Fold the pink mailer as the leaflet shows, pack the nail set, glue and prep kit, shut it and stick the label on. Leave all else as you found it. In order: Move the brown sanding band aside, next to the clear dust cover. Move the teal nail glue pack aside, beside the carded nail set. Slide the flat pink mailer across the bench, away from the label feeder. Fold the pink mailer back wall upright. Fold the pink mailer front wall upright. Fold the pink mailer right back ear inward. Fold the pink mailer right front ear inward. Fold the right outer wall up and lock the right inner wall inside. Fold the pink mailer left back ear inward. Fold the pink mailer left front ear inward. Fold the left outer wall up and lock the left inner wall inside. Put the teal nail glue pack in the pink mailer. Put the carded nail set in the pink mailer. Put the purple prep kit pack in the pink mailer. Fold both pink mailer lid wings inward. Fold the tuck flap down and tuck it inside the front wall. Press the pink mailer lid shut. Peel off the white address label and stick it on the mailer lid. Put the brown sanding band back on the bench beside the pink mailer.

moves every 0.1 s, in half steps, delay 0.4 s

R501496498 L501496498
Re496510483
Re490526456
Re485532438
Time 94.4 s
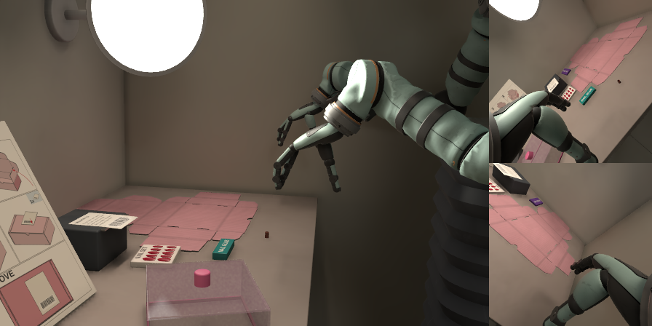C510 R536542567500600500403500525081t513490603i518589604m503590605e630515562 L527545458500600500597500475080t513510603i518411604m503411605e596527400

Re479530432 L502498497
Re479522437
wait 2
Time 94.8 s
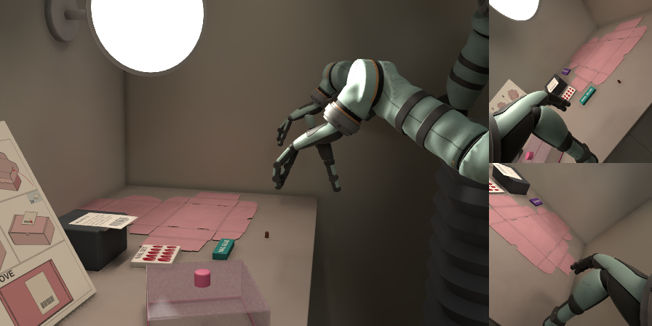C510 R536542567500600499403500525081t513490603i518589604m503590605e628519554 L527545458500600500597500475080t513510603i518411604m503411605e596527400

hold
R504484500501498498500 L504484538500504500500t500497501i500503501m500504500e467496510
R506472499499496497500 L506474575500508500500t500491501i500509501m500509500e435486520
R503470499498496496500 L506472587500508500500t500488501i500511501m500512500e423480527
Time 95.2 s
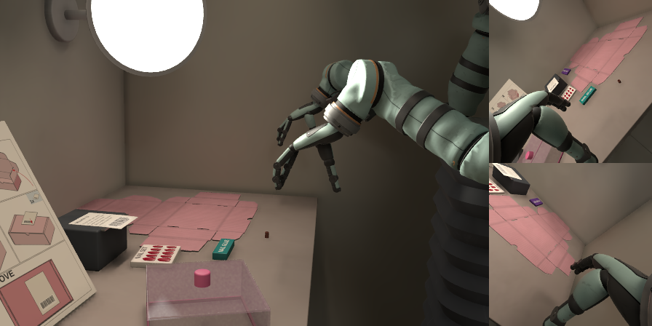C510 R536541567500600500403500525081t513490603i518589604m503590605e625522546 L527545458500600500597500475080t513510603i518411604m503411605e596527400

R502468501499496494500 L506470587502508501500t500488500i500512500m500512500e421474530
R504468500 L506472587503510499500t500489500i500510500m500512500e421468535
R504468500499498497500 L507470585501510498500t500489500i500511500m500512500e421460542
R504468500500496496500 L507470585500510500500t500487500i500511500m500512500e423454546
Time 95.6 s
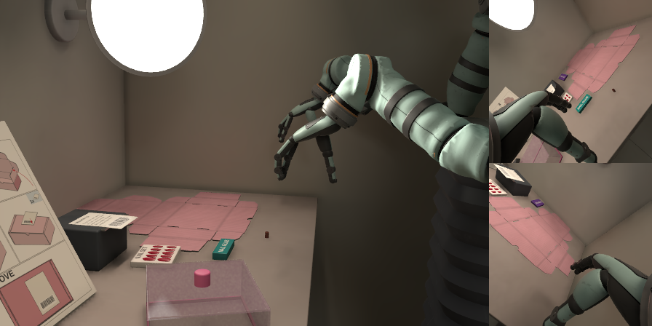C510 R536537567502600499403502523081t513490603i518589604m503590605e623521547 L528541471500600499596500471070t513502605i518420606m504419605e584524404

R506468499499496494500 L506470584502510501500t500488500i500511500m500512500e429448552
R506468499499496494500 L506470584503510499500t500490500i500505500m500505500e452454560
R503468499500496496500e477492502 L507470585503510499500t500497500i500506500m500505500e474462571
R503470499499496497500 L507470585503508499500t500497500m500503500e484462573
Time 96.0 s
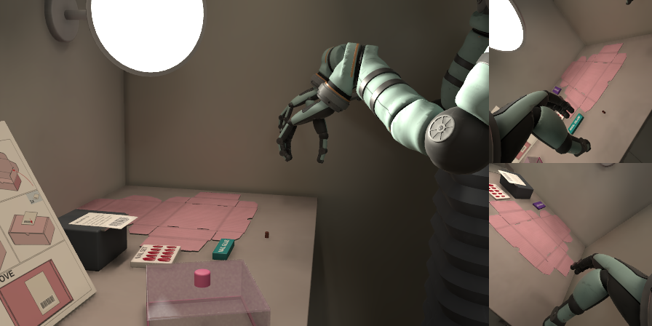C510 R537531568506600499402506521081t513490603i518589604m503590605e620520549 L529535491500600499593500464042t513489605i518433606m504434605e567515414

R504470498498496496500 L507474578501508498500t500493498i500507498m500504499e481458566
R504480498 L505482548t500498500i500502500m500501500e485468538
L501492513502502501500
L502494497
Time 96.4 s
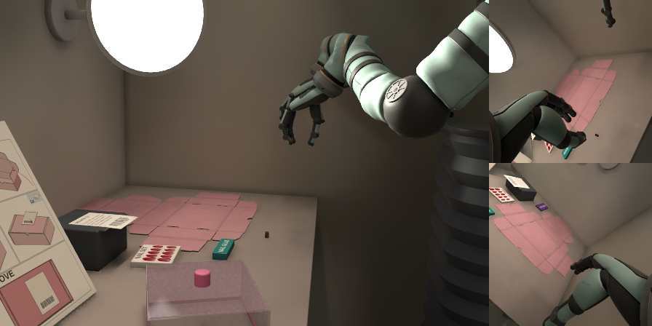C510 R537525568509600499402509518081t513490603i518589604m503590605e616518550 L530530510500600500591500458026t513481605i518441606m504441605e560506429

hold
hold
hold
R503496499 L503496499
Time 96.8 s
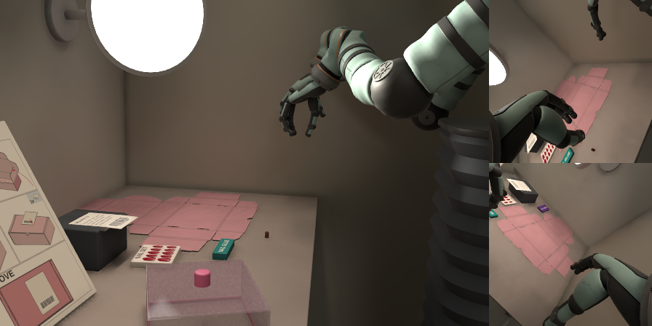C510 R538523568510599498402510517081t513490603i518589604m503590605e614517550 L530528517500600499590500456022t513478605i518443606m504443605e558502434

R504494498
L502496497
hold
hold
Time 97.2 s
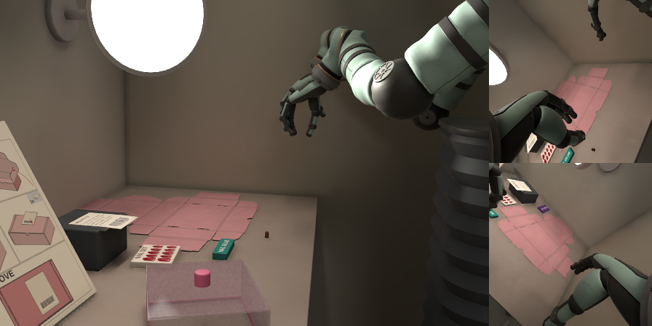C510 R538523568510599498402510517081t513490603i518589604m503590605e614517551 L530528517500600500590500455023t513479605i518443606m504442605e558502434

hold
B503503504
B513511514
B523519525
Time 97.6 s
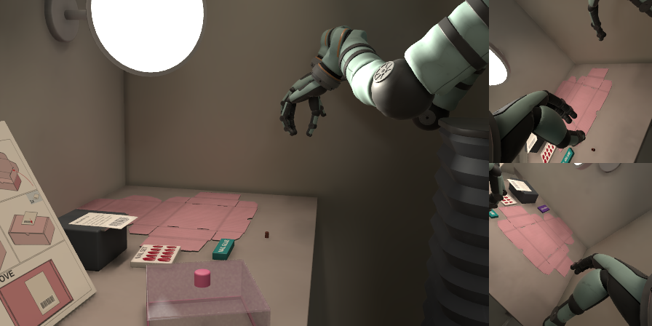C510 R538522568510599498402510517081t513490603i518589604m503590605e614517550 L530528517500600500590500455023t513479605i518443606m504442605e558502434

B527522529
L483502489 B522518524
B512510512
hold
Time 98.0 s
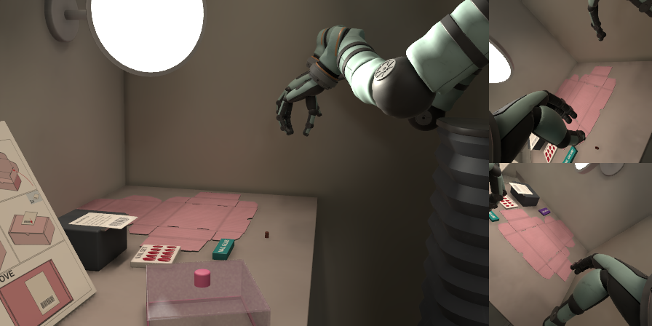C510 R530522562509600498401510512081t513490603i518589604m503590605e604517547 L524527510499600499591501459023t513479605i518443606m504442605e553502427

hold
hold
hold
hold
